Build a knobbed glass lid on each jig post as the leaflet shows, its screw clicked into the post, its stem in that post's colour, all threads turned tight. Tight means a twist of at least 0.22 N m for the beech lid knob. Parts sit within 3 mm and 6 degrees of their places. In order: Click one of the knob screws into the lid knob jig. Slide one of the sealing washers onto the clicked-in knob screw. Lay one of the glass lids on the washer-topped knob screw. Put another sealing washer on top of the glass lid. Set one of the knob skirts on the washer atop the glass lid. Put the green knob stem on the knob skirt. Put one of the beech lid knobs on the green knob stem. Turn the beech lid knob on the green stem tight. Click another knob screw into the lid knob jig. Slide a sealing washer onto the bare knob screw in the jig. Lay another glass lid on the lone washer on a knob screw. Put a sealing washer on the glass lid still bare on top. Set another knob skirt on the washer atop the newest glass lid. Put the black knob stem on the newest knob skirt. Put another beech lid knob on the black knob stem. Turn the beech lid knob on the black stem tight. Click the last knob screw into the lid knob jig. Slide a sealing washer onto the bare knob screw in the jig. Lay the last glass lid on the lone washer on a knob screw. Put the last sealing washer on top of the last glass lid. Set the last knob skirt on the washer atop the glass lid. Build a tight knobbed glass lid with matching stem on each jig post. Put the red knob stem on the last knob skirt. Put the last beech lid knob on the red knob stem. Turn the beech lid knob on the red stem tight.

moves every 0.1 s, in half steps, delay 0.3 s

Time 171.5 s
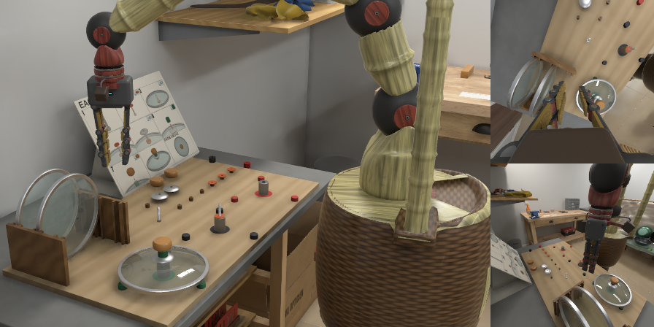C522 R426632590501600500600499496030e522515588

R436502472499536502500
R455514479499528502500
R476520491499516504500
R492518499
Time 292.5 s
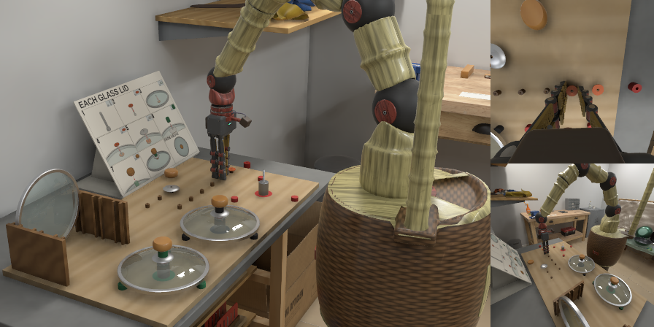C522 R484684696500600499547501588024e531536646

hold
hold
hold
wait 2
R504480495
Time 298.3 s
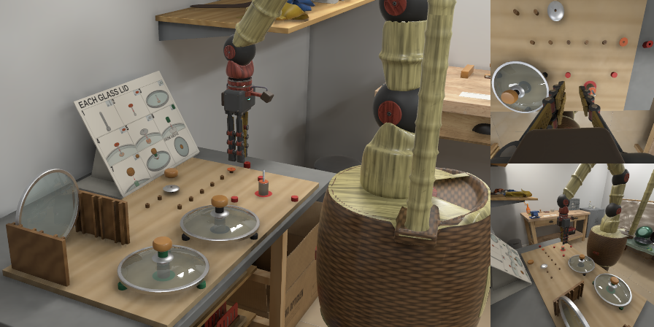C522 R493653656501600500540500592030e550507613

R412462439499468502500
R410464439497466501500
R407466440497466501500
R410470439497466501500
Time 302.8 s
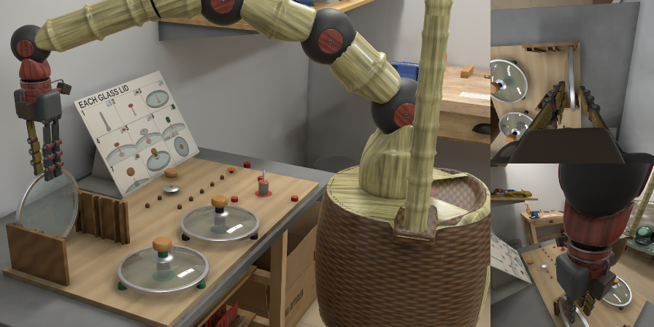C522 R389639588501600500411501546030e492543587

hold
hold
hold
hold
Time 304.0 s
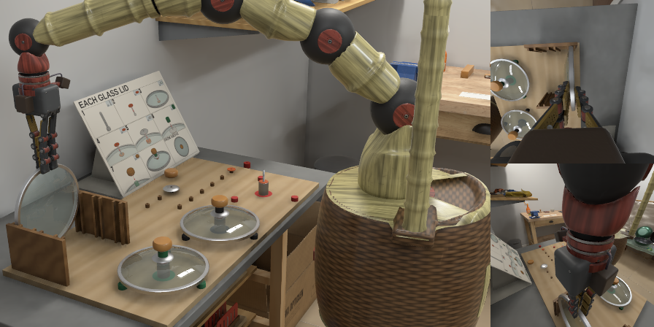C522 R389634588501600500411501546011e492542587

R547418534493524502500
R567434550489536502500
R584450561487544501500
R591462564487548500500
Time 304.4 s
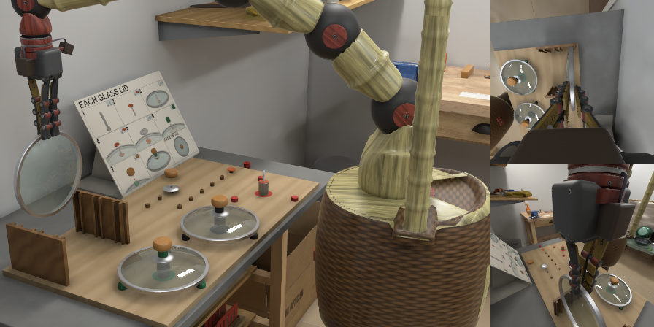C522 R392614590500600499414501552011e497535587

R591478564487548500500
R591488564487548500500
R591494564487548500500
R594496563487548501500
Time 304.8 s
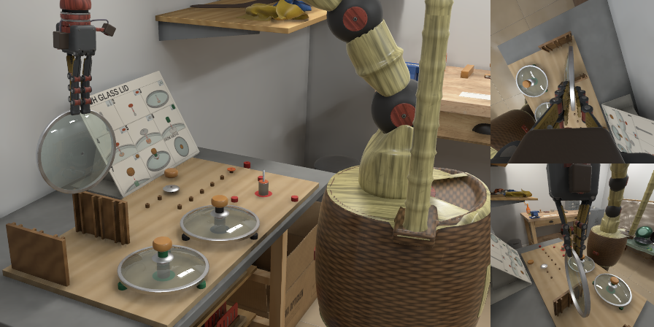C522 R409606602496599490436505576011e513519594

R596500563485548501500
R596502563485548499500
R594506563487548500500
R595510561487548500500
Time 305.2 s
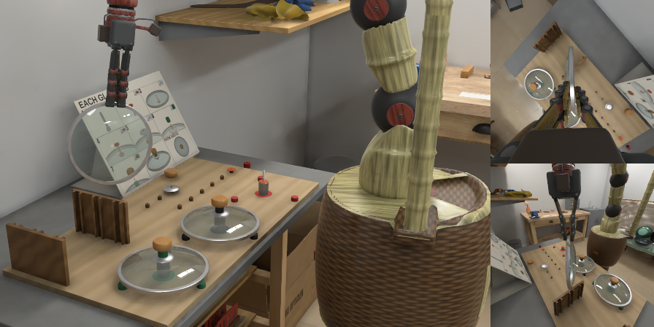C522 R430606617488597481470514594011e536506601

R595512559487548501500
R595512559487548501500
R596514557487548500500
R596516557485546499500
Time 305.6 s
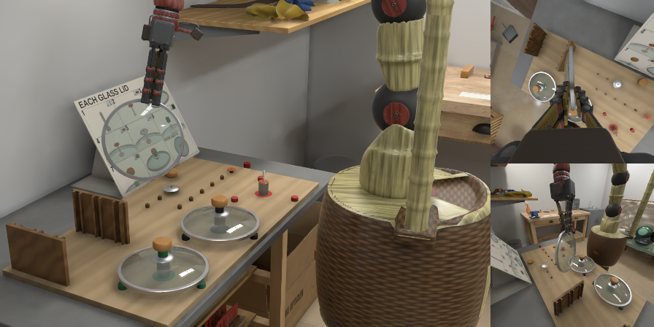C522 R447609628480595478500523597011e548501602

R594520556485546499500
R594522556487548501500
R595522554487548501500
R596522551487548501500
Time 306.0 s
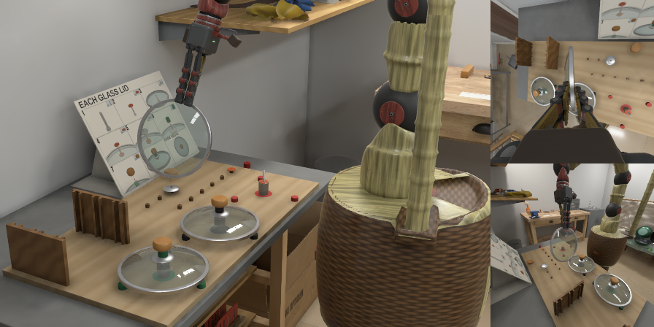C522 R467613640471593476533533588011e561498602

R594526550487548500500
R594528550487548500500
R594530550487548501500
R592532551487548501500
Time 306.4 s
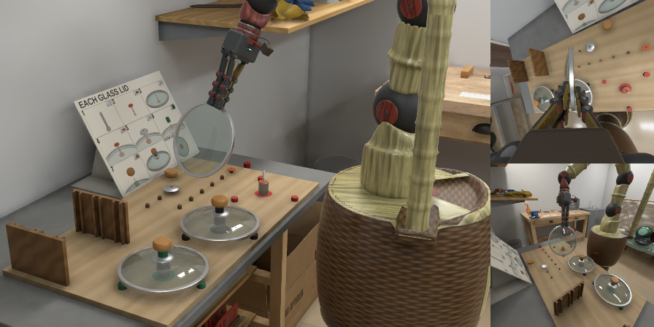C522 R487618652461590480561542568011e571497602

R591536547487546500500
R584536544489542500500
R572536537489536500500
R557532530491530501500
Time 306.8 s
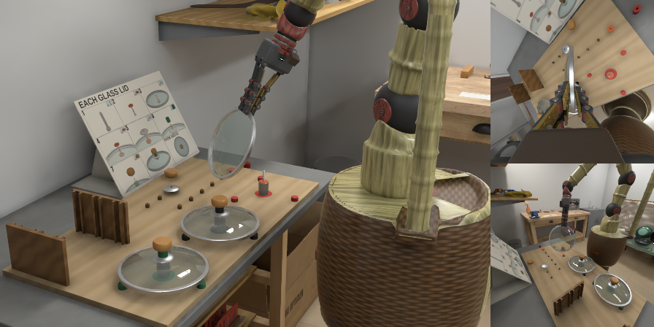C522 R506626663454588486579548538011e577498602

R541530517495520502500
R527526508499510504500
R528530504498504512500
R537538503496500522500
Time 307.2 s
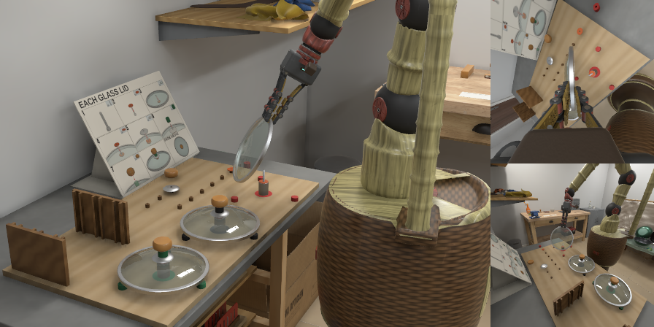C522 R520634671450586492585550513011e579499606

R554556505496500535500
R566568507495500541500
R566570507495500543500
R557564506495500541500
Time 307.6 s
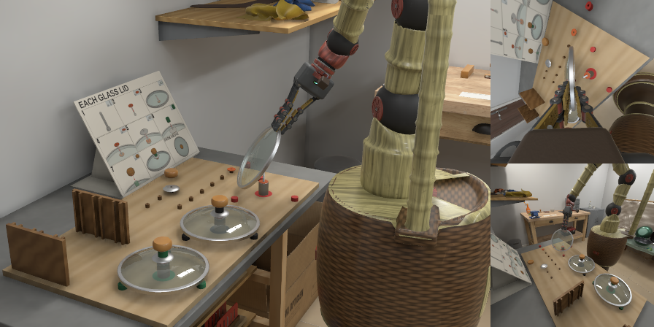C522 R526642672440580491579560510011e580503613

R542552503496502535500
R529540498496502533500
R518536496496500535500
R514540497495500541500
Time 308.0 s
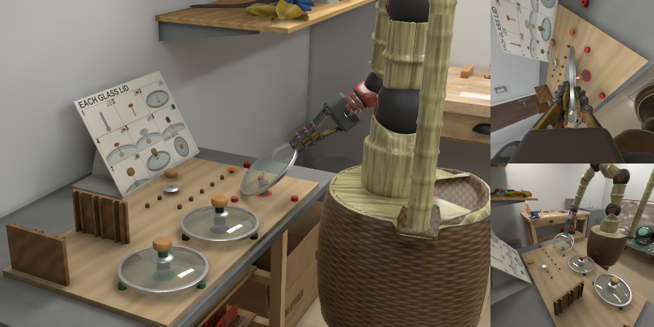C522 R539657674419557489557582507011e590519636

R511546500494500545500
R509546499494502545500
R503538497496502539500
R500530496497502531500
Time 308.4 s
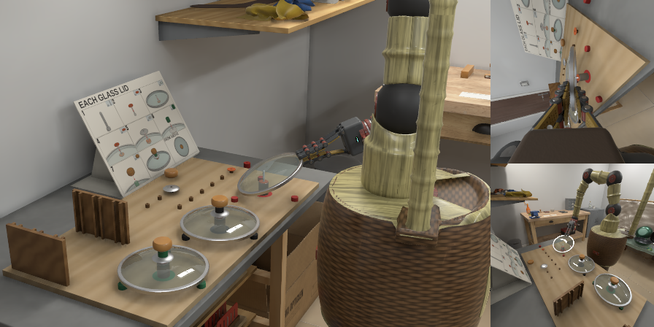C522 R543667674405529487528596503011e603546657

R500520496498502523500
R500512496498500516500
R501504496
hold
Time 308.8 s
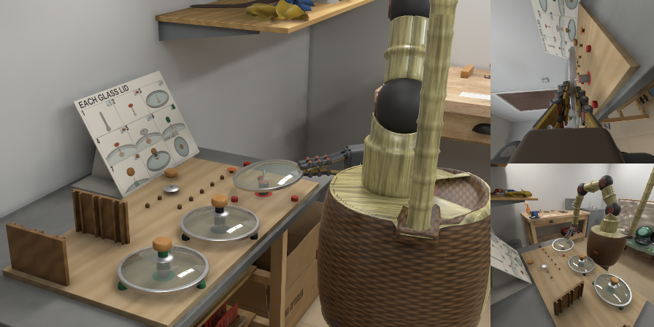C522 R543674675401507487507600500011e608564666

R501496496
hold
hold
hold
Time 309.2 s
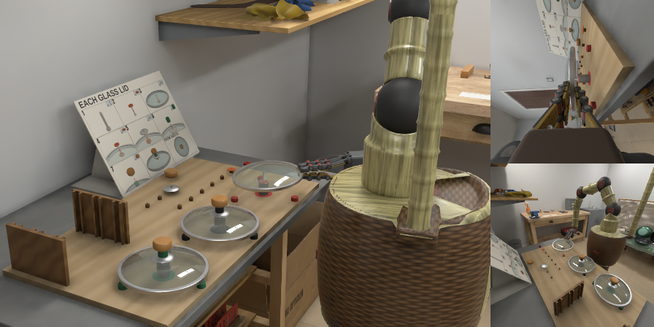C522 R543675674401502487502600500011e608570668

R500496496
R498496495
R498496495499500502500
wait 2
R497498497
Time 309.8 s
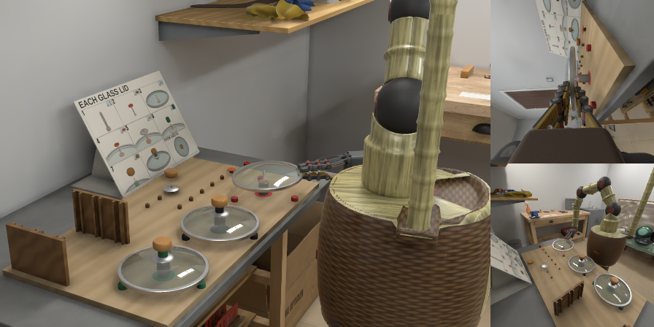C522 R543675674401502487502600500011e608570668

R493498495
R491498495
R493498495501500503500
R495504496
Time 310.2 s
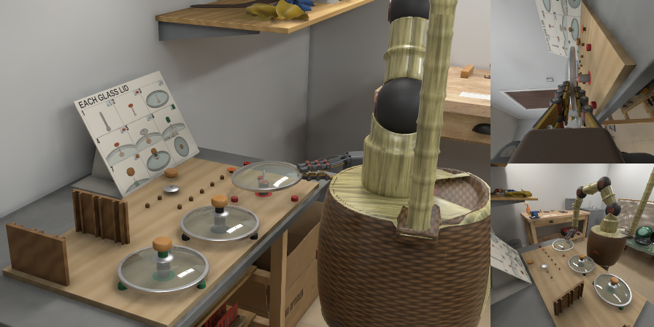C522 R542675674401502487502600499011e608571668

R499506497
Re509508529
R501498498
Re503502520
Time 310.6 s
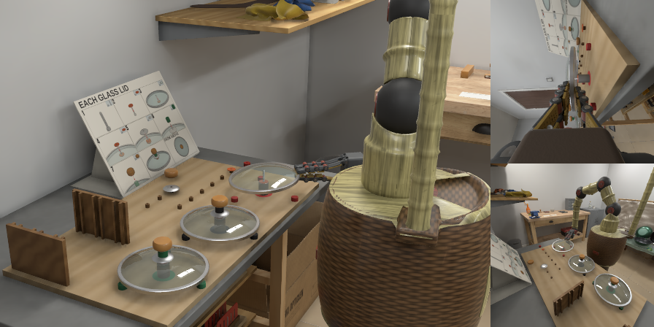C522 R541677673401502487502600500011e607572669

hold
hold
R501502498500500500500
R501510498
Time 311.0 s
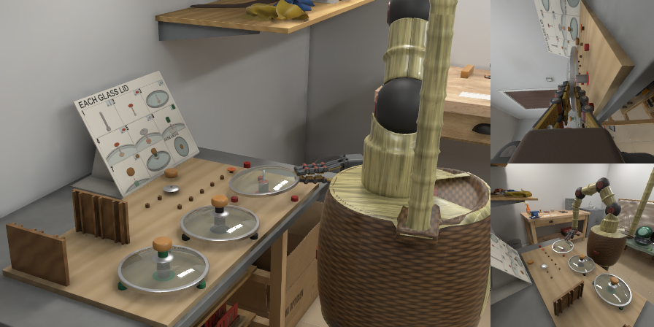C522 R541677674401502487502600500012e607572671

R501512498501500498500
R501510498501500498510
R501504498501500496508
hold
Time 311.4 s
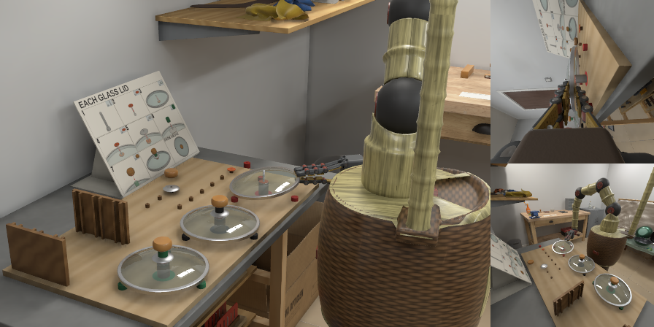C522 R541679674401503487503600500012e607573671

hold
hold
R501496498
hold
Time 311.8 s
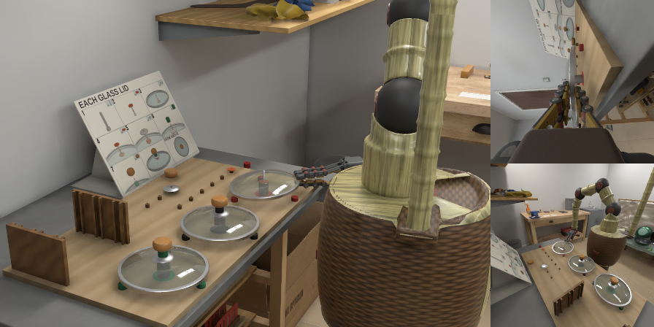C522 R541680674401504487504600500017e607573672

hold
R501502498500500494500
R501508498503500486500
R501510498503500482500
R503508497502500484500
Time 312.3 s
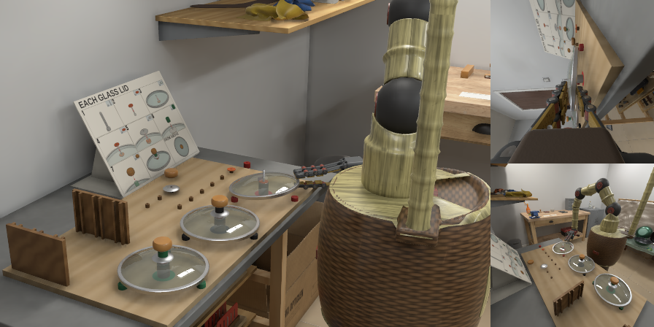C522 R541680674401505487505600500020e607573672

R511504498502500490500
R519500501
R523496502
R521496501
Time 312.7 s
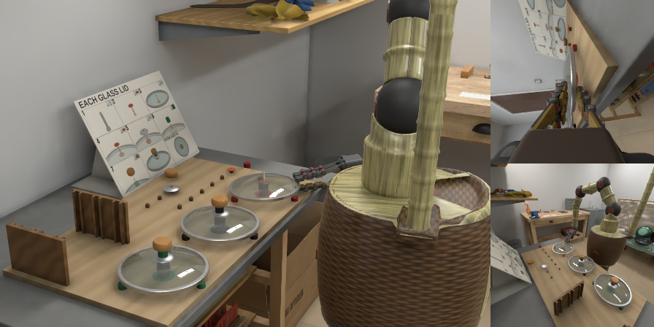C522 R541683673402516487516599501020e607568670

R520496499
R517498500
hold
hold
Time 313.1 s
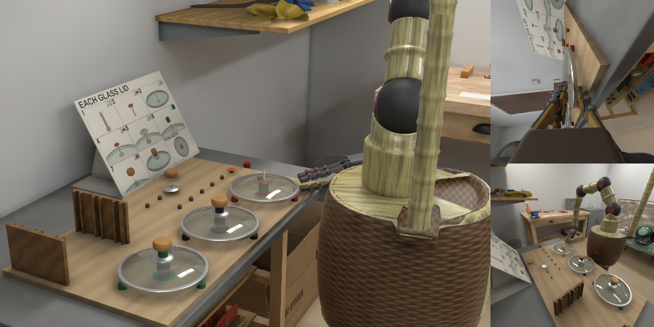C522 R545683674402517487517599502020e609568669

hold
hold
R501478498
R496458500503498497518
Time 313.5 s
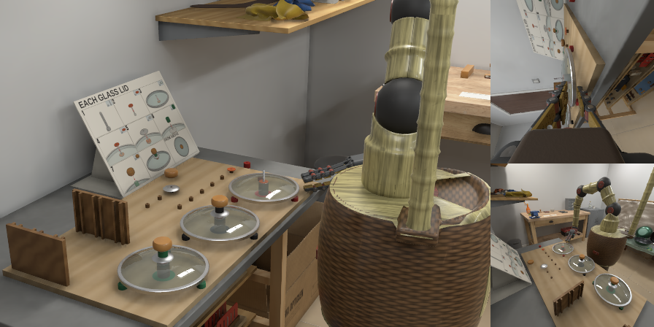C522 R547683674402517487517599502020e611568669

R479442509509490486500
R460440521517482477500
R441450533523476466500
R430464540529472457500
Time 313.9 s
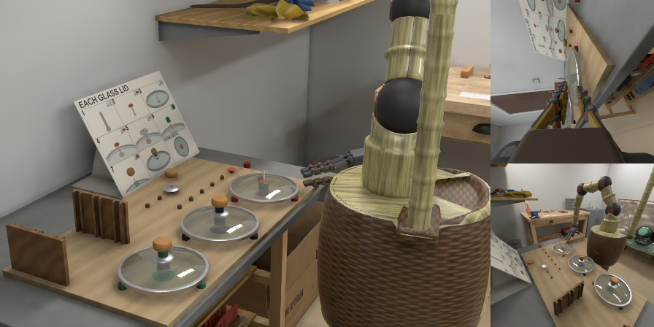C522 R546678675403519486519598503020e610564668

R426476545532470454500
R428486546534470455500
R428494544531470456500
R428496544531470456500
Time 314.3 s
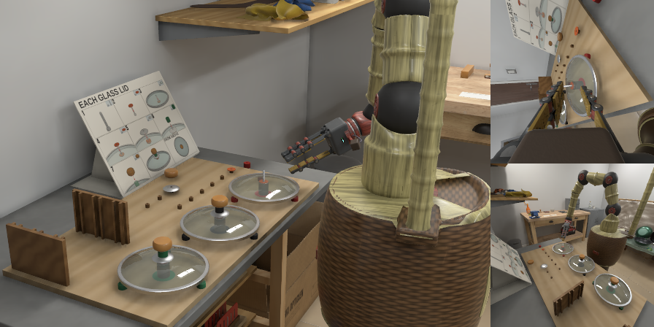C522 R531669684418551475544585529038e588538658

R428500546532470454500
R428506544534470455500
R428508546534470455500
R429512546533470457500
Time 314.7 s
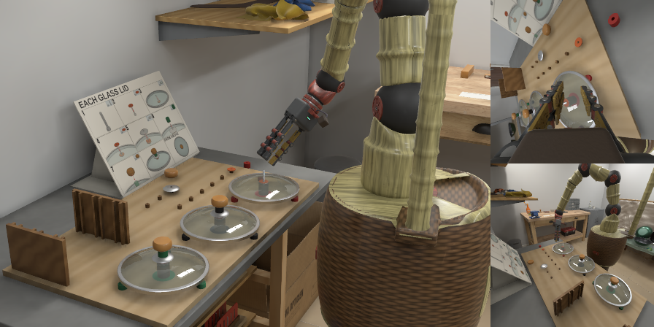C522 R517669692442577473557562554038e574530653

R433514543531472458500
R437520538529474462500
R448522532525478467500
R461524524521484473500
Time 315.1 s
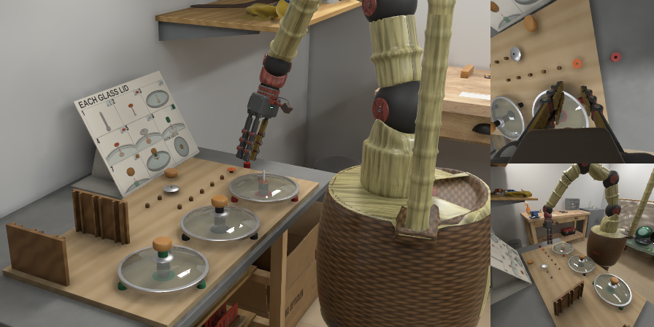C522 R500673703479597486555524580038e550529650

R479522516513490483500
R493520506507496494500
R503510499
R503502497502500501500
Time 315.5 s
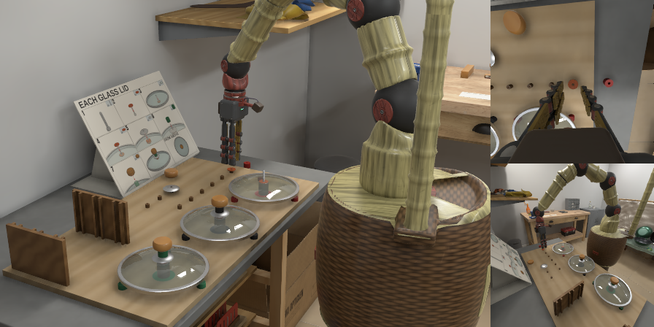C522 R491678709499600497547503588038e539534650

hold
hold
hold
R503506497
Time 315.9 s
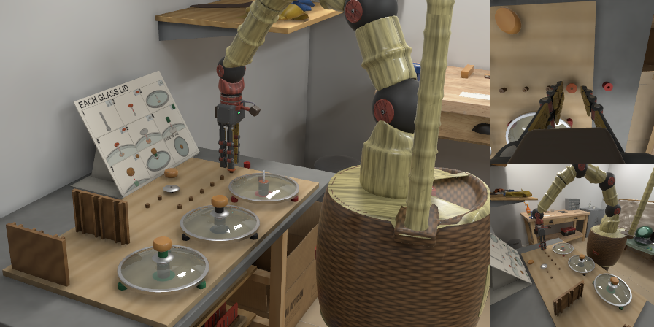C522 R491680709500600499546500589038e537536650

R503516497
R503518497
R501512498
hold
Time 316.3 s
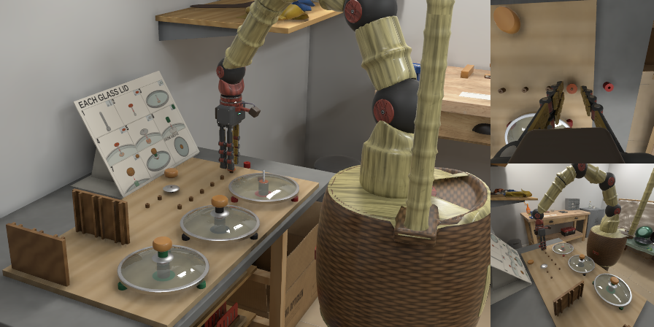C522 R491681709500600499546501589038e536537650

hold
R501496496500500500481
hold
hold
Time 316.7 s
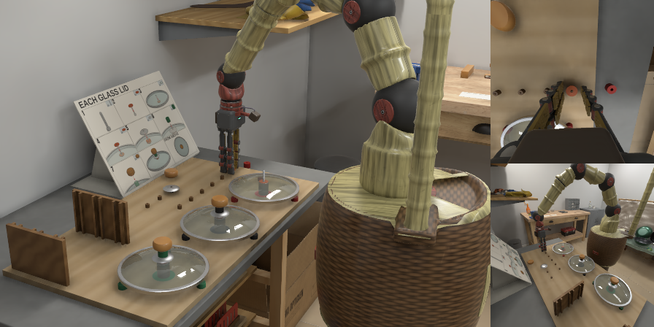C522 R491684709500600499546501589038e536539652

hold
hold
hold
hold
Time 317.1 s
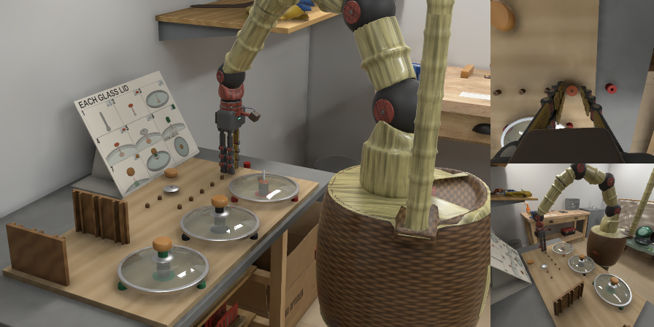C522 R491684709500600499546501589032e536539652

hold
R503496499500500500494
hold
hold
hold
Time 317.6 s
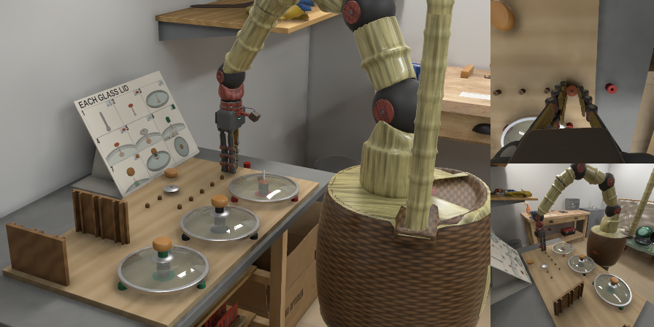C522 R491684709500600499546501589023e536539652

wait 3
R502478494
R507458488
R519440466
R537436441
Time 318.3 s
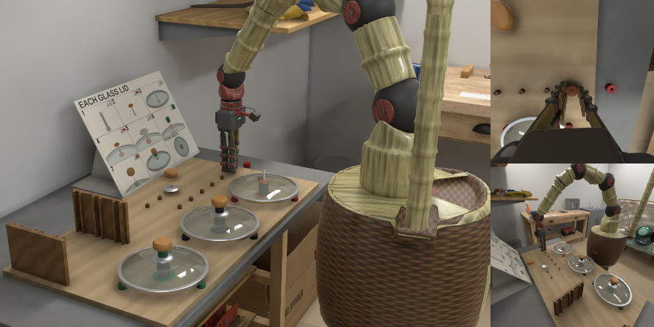C522 R491684709501600499546501589023e536539652

R548440422
R552448413
R556458408
R556464408
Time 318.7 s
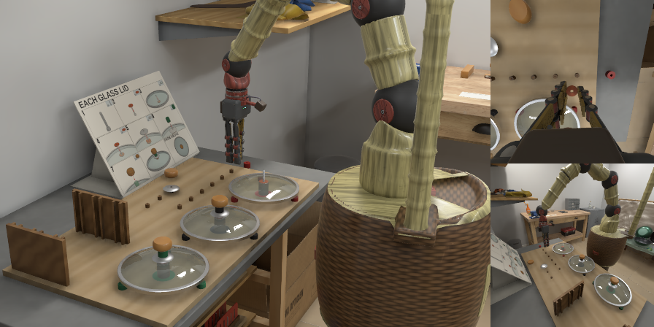C522 R496673701500600500546500589023e540529645

R552474413
R546484421
R538496437
R527506455
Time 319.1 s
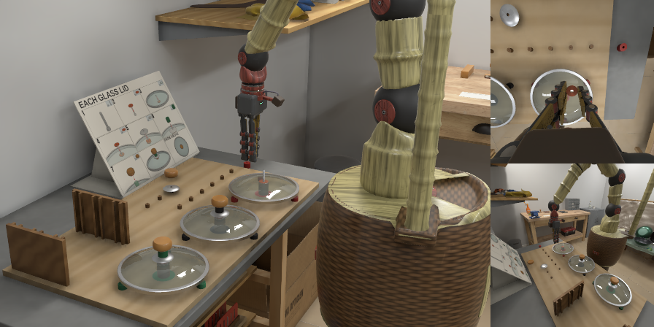C522 R507664682500600500546500589023e550516631

R516516474
R506518489
R503512497
hold
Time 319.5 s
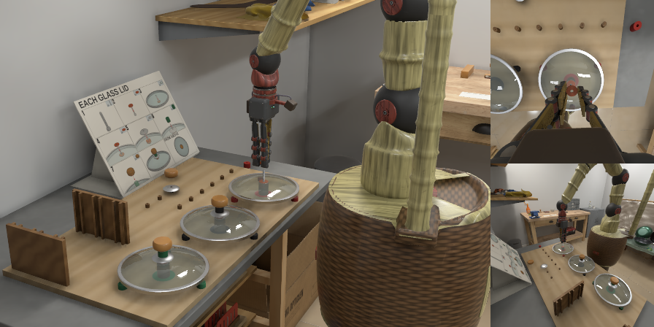C522 R514665670500600499546500589023e555512623

hold
hold
hold
R501498498
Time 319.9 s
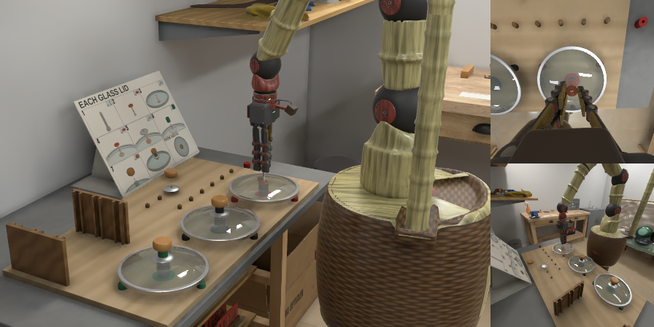C522 R515667670501600499546501589023e554513624

R501500498
R501504498
R501508498
R501510498
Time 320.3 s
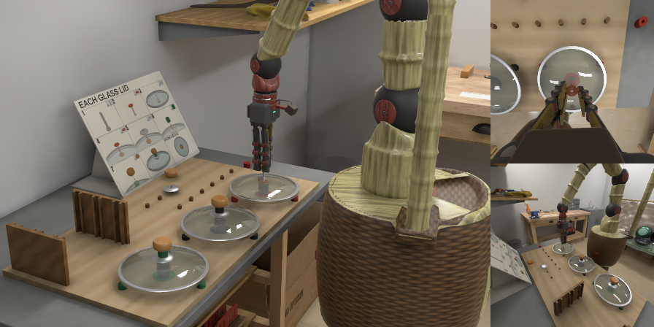C522 R515667670501600499546501589023e554513624

R501506498
hold
hold
hold
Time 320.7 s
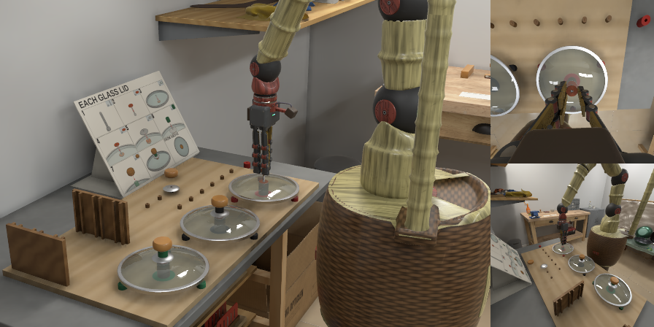C522 R514670670501600499546501589023e553514625

R501510498
R501524498
R501528498
R501518498502500501512
R501508498
